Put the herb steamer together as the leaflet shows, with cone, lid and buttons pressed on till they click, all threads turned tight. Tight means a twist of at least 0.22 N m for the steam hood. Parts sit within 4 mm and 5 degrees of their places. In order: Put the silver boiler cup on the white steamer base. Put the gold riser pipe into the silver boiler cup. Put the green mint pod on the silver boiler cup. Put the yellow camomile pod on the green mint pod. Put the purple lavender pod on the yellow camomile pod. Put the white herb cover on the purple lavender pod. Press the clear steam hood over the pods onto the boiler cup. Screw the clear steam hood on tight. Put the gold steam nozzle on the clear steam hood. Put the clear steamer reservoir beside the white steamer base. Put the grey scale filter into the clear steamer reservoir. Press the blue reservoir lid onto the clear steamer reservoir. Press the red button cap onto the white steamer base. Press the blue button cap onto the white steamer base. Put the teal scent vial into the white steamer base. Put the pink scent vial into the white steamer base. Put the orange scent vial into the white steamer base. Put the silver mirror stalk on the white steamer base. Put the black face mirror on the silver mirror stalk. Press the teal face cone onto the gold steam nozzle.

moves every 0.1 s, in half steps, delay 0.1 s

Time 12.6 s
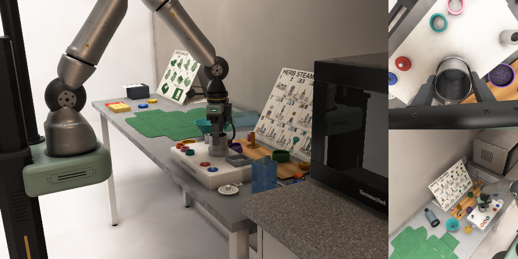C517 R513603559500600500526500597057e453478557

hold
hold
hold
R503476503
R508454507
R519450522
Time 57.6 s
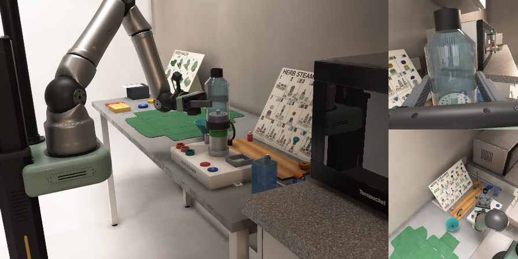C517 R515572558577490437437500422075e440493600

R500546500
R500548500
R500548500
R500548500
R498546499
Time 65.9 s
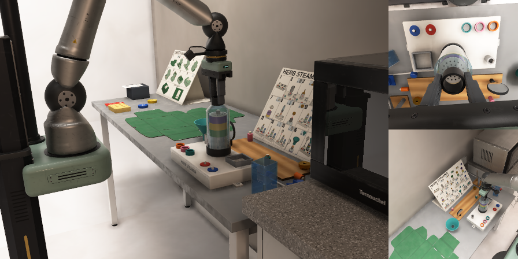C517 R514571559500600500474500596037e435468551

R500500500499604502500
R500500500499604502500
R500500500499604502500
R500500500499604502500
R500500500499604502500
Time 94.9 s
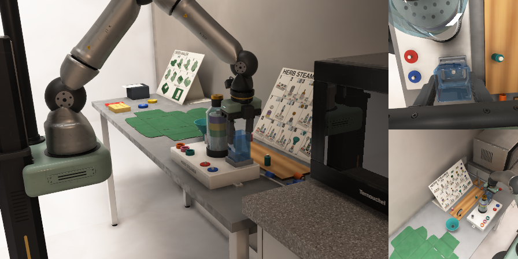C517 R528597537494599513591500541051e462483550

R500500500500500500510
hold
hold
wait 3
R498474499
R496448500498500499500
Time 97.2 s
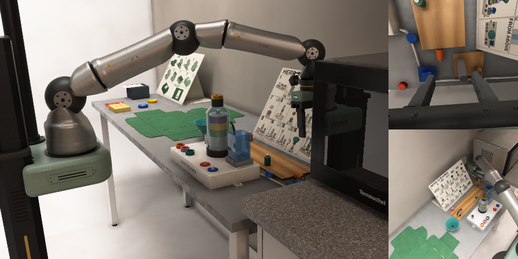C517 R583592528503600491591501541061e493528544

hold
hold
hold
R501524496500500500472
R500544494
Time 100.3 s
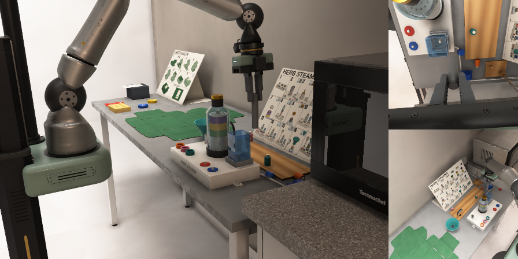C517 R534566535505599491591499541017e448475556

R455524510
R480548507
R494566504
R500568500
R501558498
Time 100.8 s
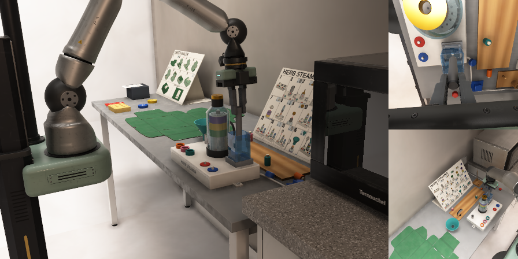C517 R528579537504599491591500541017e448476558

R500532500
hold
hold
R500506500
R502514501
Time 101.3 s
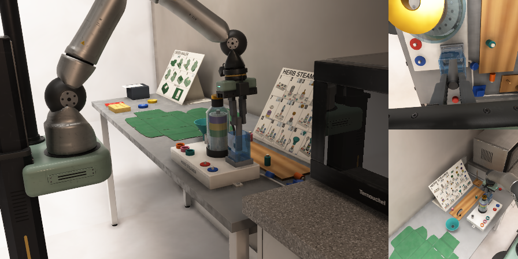C517 R528584537504599491591500541017e451477558

R500516500
R500518500
R500524500
R500528500
R500524500
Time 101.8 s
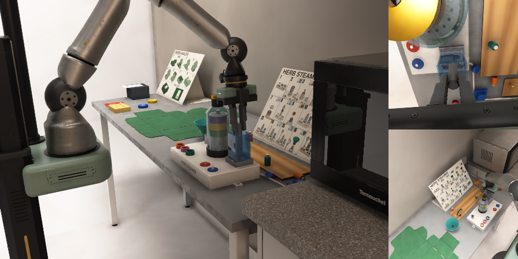C517 R528590537504599491591500541017e454479559

R500518500
R500510500
hold
hold
R500500500500500500510
R500500500500500500507
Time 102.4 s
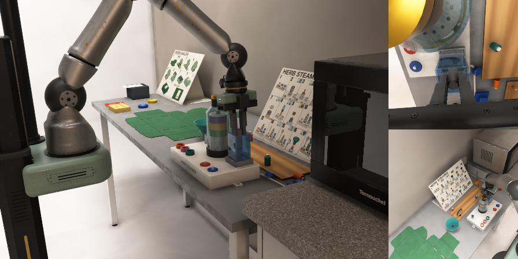C517 R528592537504599491591500541017e455480559

hold
hold
hold
hold
R500476500
R503454499
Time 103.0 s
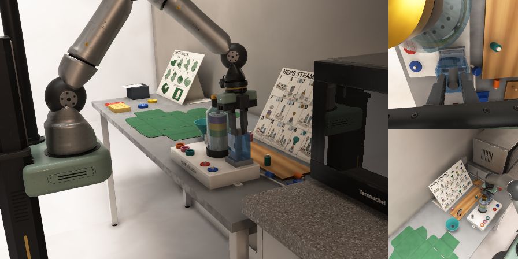C517 R528591537504599491591500541024e454479559

R508456495
R518474486
R537496471500502504500
R552514460500504506500
R563532454500506506500
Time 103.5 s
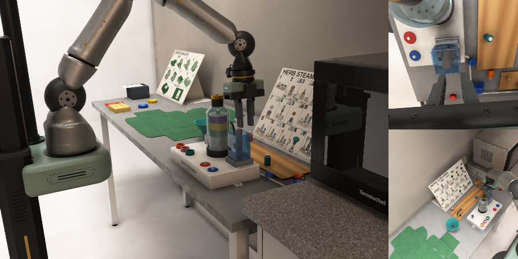C517 R536586531502600491592502540024e459482557

R567540449499506508500
R568544447501506509500
R567546449501506509500
R567546449499508508500
R566548451499508508500
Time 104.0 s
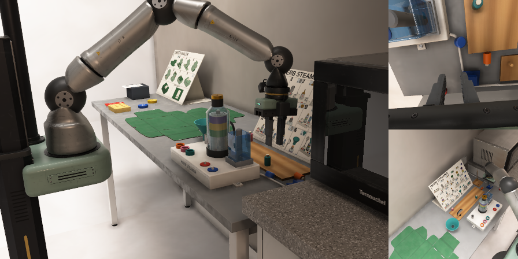C517 R554597517492599491593511534024e480503549

R563552454499506508500
R555554457500504506500
R539554470501504503500
R524544483
R511524494500500500500
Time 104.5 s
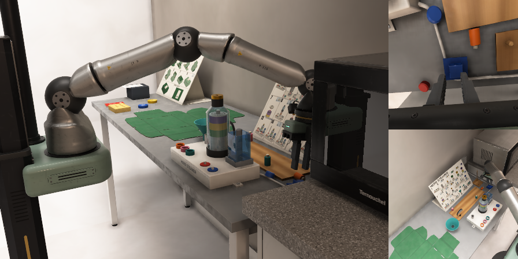C517 R567611507486599491594516530024e493526539

hold
hold
hold
R500500500500500500518
hold
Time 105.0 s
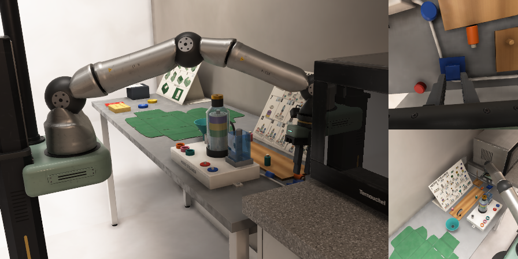C517 R567612507486599491594516530038e493528539

hold
hold
R500504500
R496520499
R493536497498500499500
R493538497
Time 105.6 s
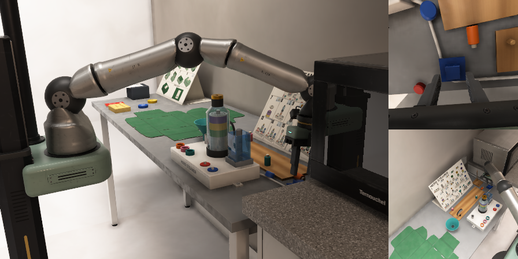C517 R567615507486599491594516530042e493529539

R494530498
R498518499
R500504500
hold
hold
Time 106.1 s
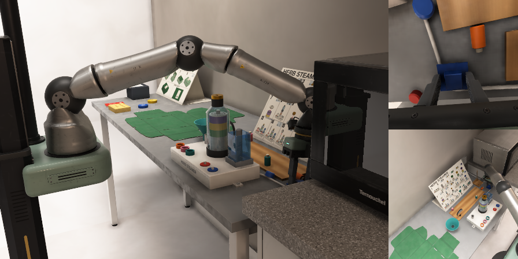C517 R566620507486599490594516530042e494530539

R500500500500500500473
hold
hold
hold
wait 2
R496480500
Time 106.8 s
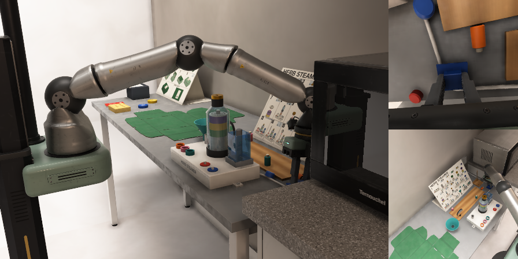C517 R566620507486599490594516530027e494530539

R489458502501500498500
R472442506501498496500
R456436509503496497500
R444428512503496497500
R439426513503496497500
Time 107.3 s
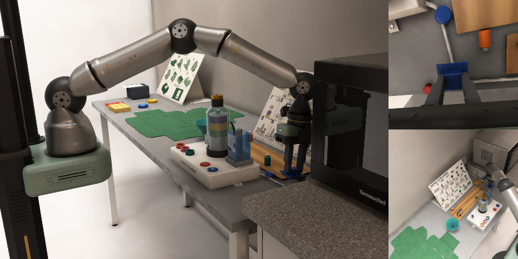C517 R558607508489599492594513532027e485510543

R438426517504494495500
R437428518504494495500
R438432527506496496500
R440438539506496496500
R446450550504494495500
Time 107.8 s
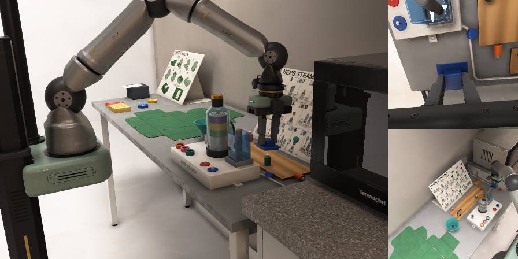C517 R541587514495600496593506537027e467487547

R451464560504494495500
R459480572504496495500
R466492577503496497500
R474502567503498499500
R481506548503500499500
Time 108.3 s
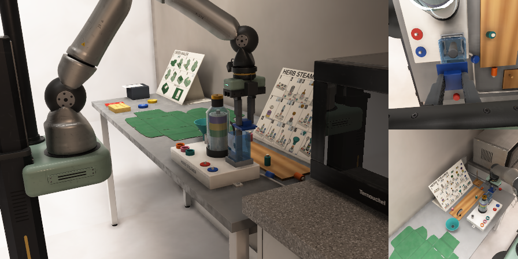C517 R529581533500600499591501541027e453477553

R491506524
hold
hold
hold
R500504500501500498500
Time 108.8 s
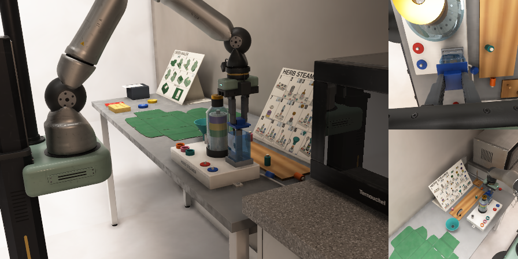C517 R528582537500600500591500541027e452477553

R501510498501500496500
R501514498
R502518501
R502526501
R500532500
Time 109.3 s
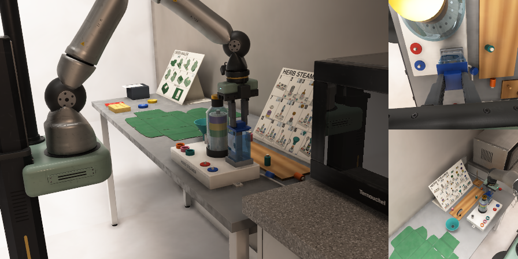C517 R528585537502600500591498541027e453478553

R499524502
R500514500
R500506500
R500498500
R498496499
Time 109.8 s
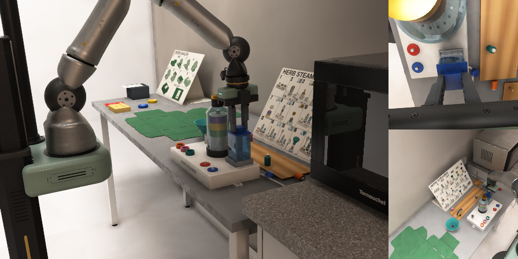C517 R528588537502600500591498541027e454478554

hold
hold
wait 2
R500498500500500500510
hold
hold
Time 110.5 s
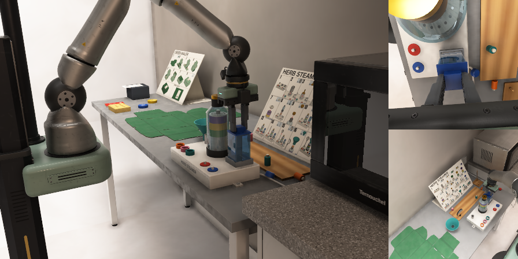C517 R528587537502600501591498541037e454478553

hold
hold
hold
hold
R500476500500500500505
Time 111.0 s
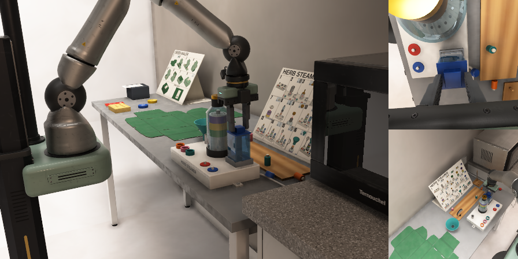C517 R528587537502600501591498541037e454478553

R501456498
R506468485498498499500
R514494469
R523518447498496499500
R528536429496494499500
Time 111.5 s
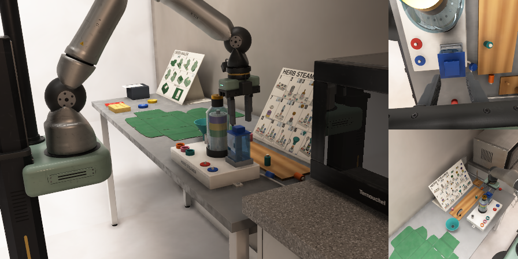C517 R530582532502600500591498542042e454478551

R531546420496492499500
R532548418496492499500
R533548416494492498500
R533548416494490498500
R533550416494490498500
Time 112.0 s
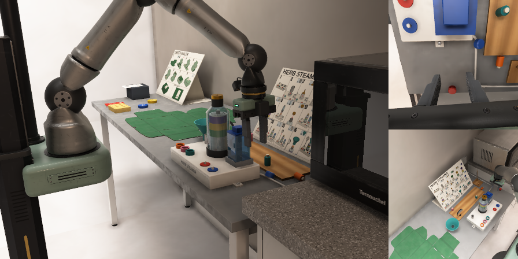C517 R539595510504600496587499549042e468488542

R532552418494492498500
R531556426494492498500
R528558434497494497500
R521554452497496497500
R515546473
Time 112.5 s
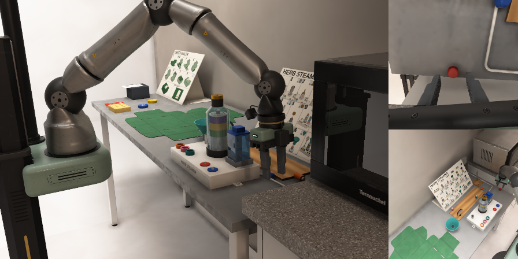C517 R546610489505600492583500555042e479502531

R508526490498498499500
hold
hold
hold
R500516500500486500500
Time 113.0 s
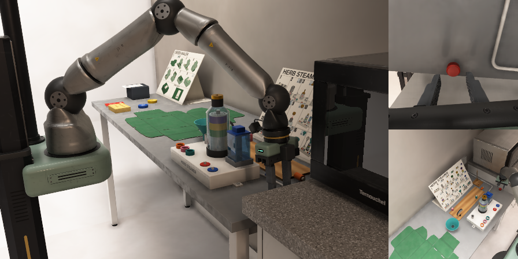C517 R548615487506599491583500556042e481504530

R501534498500472500500
R501540496500476500500
R501536498500486500500
R500520500
R501508498501498498500
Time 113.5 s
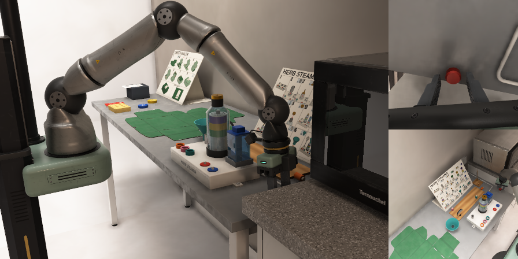C517 R548623487507599492572500569042e483508527

hold
hold
R501500503500500500473
hold
hold
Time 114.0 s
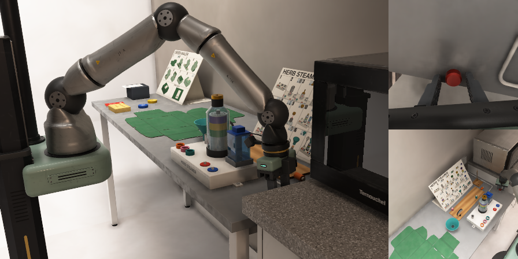C517 R548623487508599493572499570026e483508526

hold
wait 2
R496476500
R488454504500496500500
R472438511499488502500
R459434516499480502500
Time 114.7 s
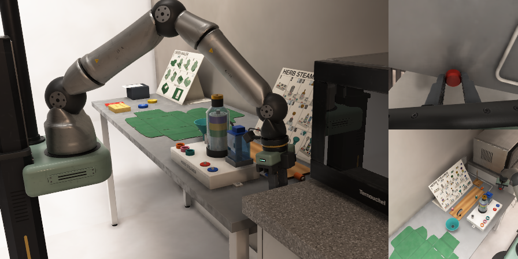C517 R546617487508599493570500572027e478501527

R451440528500474500500
R447456537502472501500
R444472549501470503500
R443482557499468502500
R445492564500466500500
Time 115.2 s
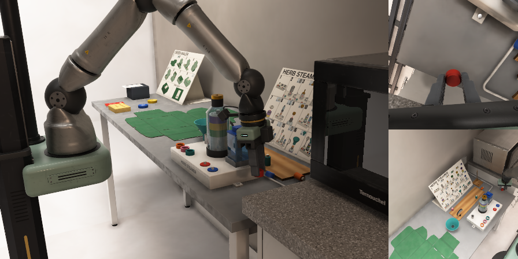C517 R532604498509599495549500587027e464485531

R447500565500466500500
R447504565500466500500
R448504568502466501500
R445506569502468501500
R444506573500468500500
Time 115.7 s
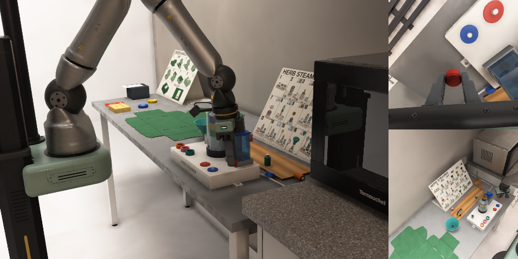C517 R517604516511599498518500598027e453477535

R443506574500468500500
R445508571499472502500
R454510557499482502500
R466510543500490500500
R483506521502494501500
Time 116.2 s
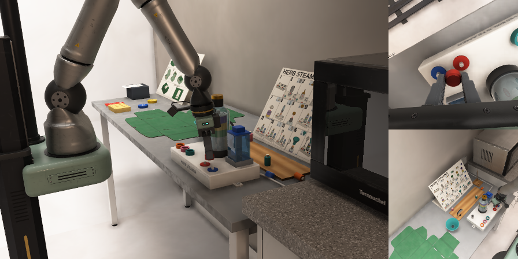C517 R503606534511599500494500600027e447473540

R495502507
hold
hold
R500506500
R500514500
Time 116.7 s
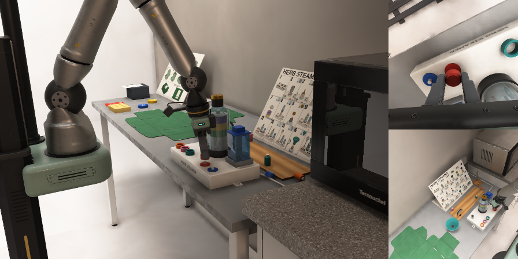C517 R502607536511599501492500600027e447473540

R500522500
R500528500499500497500
R500524500
R500514500
R500506500
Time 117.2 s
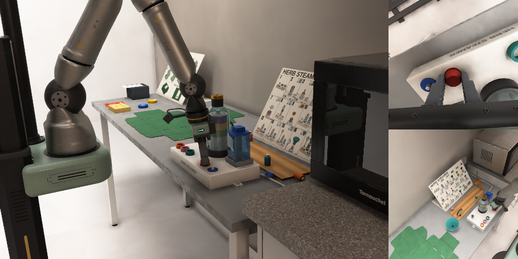C517 R502612536512599501492500600027e450475540

R500498500
R500496500
hold
hold
R500500500
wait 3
R500500500500500500510
hold
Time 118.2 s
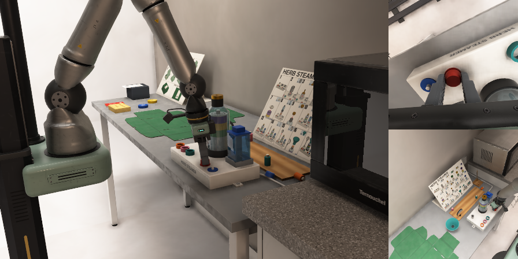C517 R502612536512599501492500600027e450475539

hold
hold
hold
hold
R500470500500500500505
R502440501
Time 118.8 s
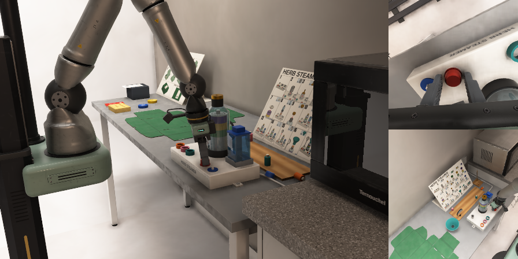C517 R502609536512599501492500600042e448473540

R504420501
R511412500
R524414499
R539424498
R556442498501500503500
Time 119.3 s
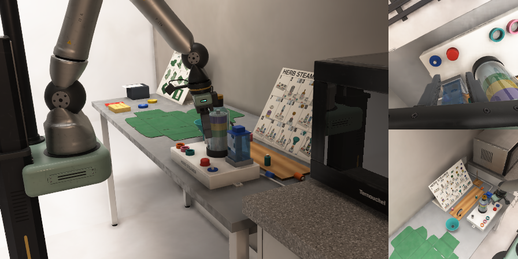C517 R507586536512599501492500600042e434467541

R569458499500498504500
R582476500498492510500
R589488498497484518500
R593496498496480522500
R591502497495478524500
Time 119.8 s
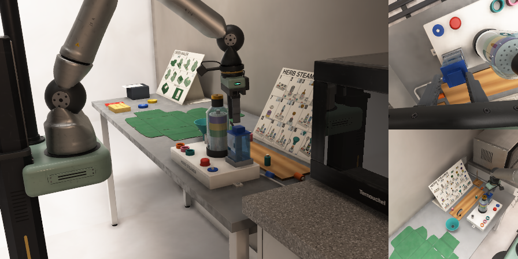C517 R530580535499600500482500598042e452476541

R585510497495476524500
R579520496493476523500
R569532495491478522500
R557548496492480521500
R543566495490478520500
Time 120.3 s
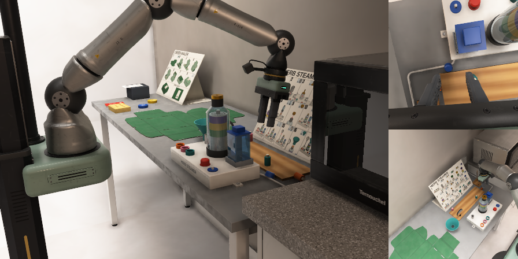C517 R550587534477597491461499592042e478499542

R530580495488478521500
R517590496488478521500
R506592496489480517500
R499576497493486512500
R498556499495492507500
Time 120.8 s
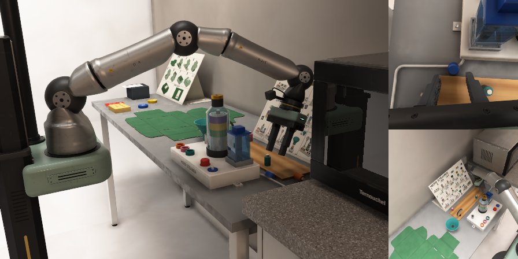C517 R554609533463590476445499584042e491523546

R498530499
hold
R500500500500500500500
hold
hold
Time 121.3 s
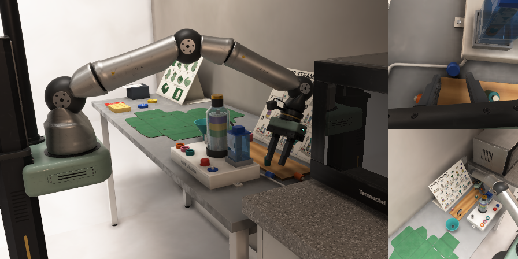C517 R554613533462589475444500583042e492526547

R493510495505500491500
R488522491512500481500
R487524490515500478500
R490526494514500482500
R491528496509500488500
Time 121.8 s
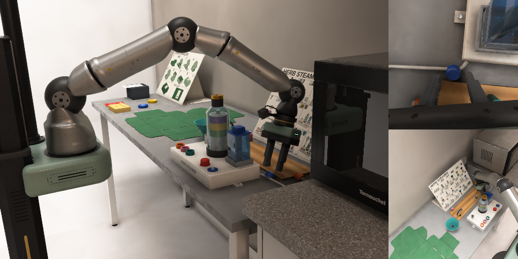C517 R551619531475596483444500583042e488516543

R491524496
R494514498
hold
hold
R500502500500500500473
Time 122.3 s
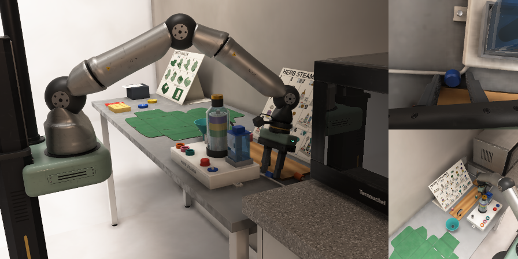C517 R550622531477596485444500583042e488515542

hold
R500500500
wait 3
R500472500501500498500
R501444498501500496500
R496420494505500491500
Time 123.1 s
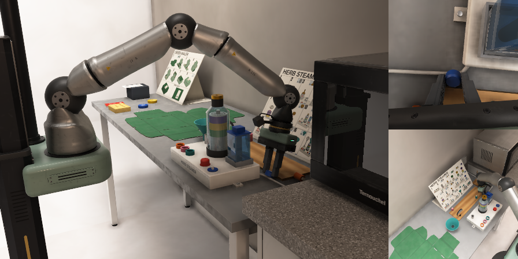C517 R550618530479597485444500583027e486511541

R491414490509500488500
R480424479509500488500
R472446468509500488500
R463474458510500487500
R454492452512500485500
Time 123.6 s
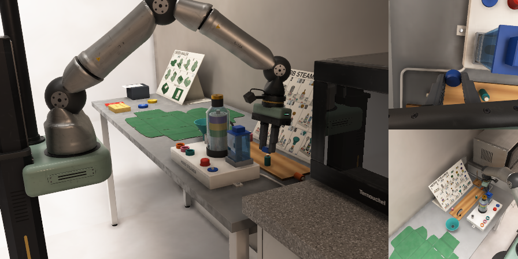C517 R545600525490599493444500583027e473493534

R442508456513500484500
R431516467513500484500
R420520486512500481500
R412520505512500481500
R410520523513500484500
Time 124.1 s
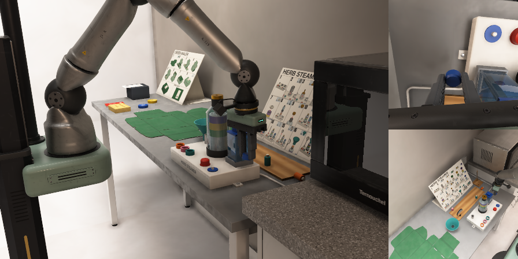C517 R526603517507600504444501583027e457480525

R416518534512500485500
R431516533508500490500
R447510527504500495500
R473506515503500499500
R492502505
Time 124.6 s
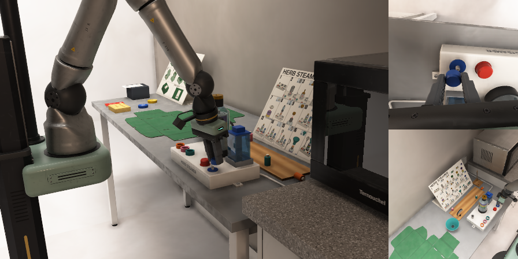C517 R507607524517598511444500583027e447475522

hold
hold
R500502500494500493500
R500504500487500489500
R500506500490500492500
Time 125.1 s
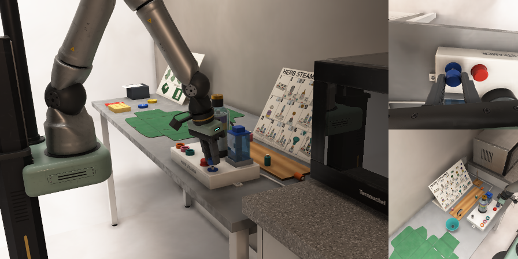C517 R507608525520598509444504583027e447474525

R500510500
R500520500
R500528500
R500524500
R500514500
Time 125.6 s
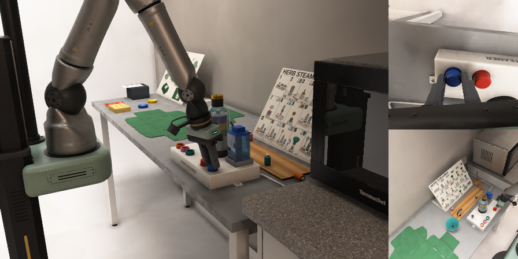C517 R507612525522597506444508582027e450476524

R500506500
R500498500
R499496502
R499494502498500499500
hold
